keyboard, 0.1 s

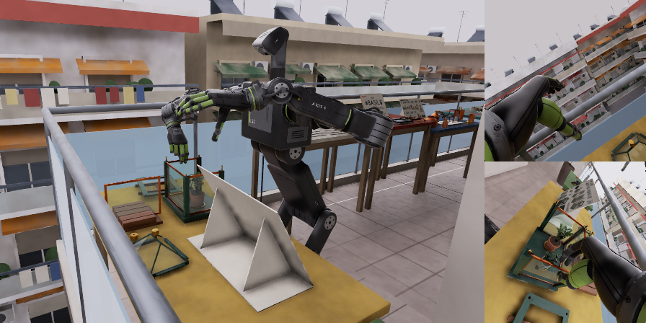R -243 425 1400, 3 100 -6, 42 -7 -91, 19, tips 15 30 124, 24 64 125, 7 63 125, -10 41 63, -22 39 57. L -108 168 865, -62 78 -3, 74 60 29, 96, tips 15 12 123, 21 -106 124, 4 -106 125, -13 -107 122, -28 -104 102. Base. Camera 609, 1 29 96, 100 -3 0

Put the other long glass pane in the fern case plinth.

R> a6 r18 s9 q1 x1
